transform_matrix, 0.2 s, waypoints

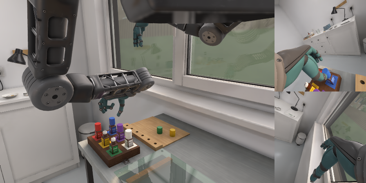R 672 -45 421, 0 0 -100, 100 1 0, 96, tips 15 -12 123, 21 106 124, 4 106 125, -13 107 122. L 428 160 136, 22 20 -96, -40 -88 -27, 50, tips 15 -12 125, 24 -76 126, 6 -79 126, -10 -40 66. Camera -325 234 432, 93 -25 -27, -26 -96 -3
right matrix: -0.008 1.000 -0.002 0.672 1.000 0.008 -0.002 -0.045 -0.002 -0.002 -1.000 0.421; gripper: 0.096; thumb: 0.015 -0.012 0.123; index: 0.021 0.106 0.124; middle: 0.004 0.106 0.125; ring: -0.013 0.107 0.122
left matrix: 0.892 -0.396 0.219 0.428 -0.438 -0.877 0.197 0.160 0.114 -0.272 -0.956 0.136; gripper: 0.050; thumb: 0.015 -0.012 0.125; index: 0.024 -0.076 0.126; middle: 0.006 -0.079 0.126; ring: -0.010 -0.040 0.066

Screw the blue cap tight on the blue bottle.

right matrix: -0.009 1.000 -0.003 0.672 1.000 0.009 -0.001 -0.044 -0.001 -0.003 -1.000 0.421
left matrix: 0.918 -0.394 0.039 0.428 -0.388 -0.876 0.287 0.159 -0.079 -0.279 -0.957 0.130; gripper: 0.040; thumb: 0.015 -0.016 0.124; index: 0.024 -0.073 0.125; middle: 0.006 -0.074 0.126
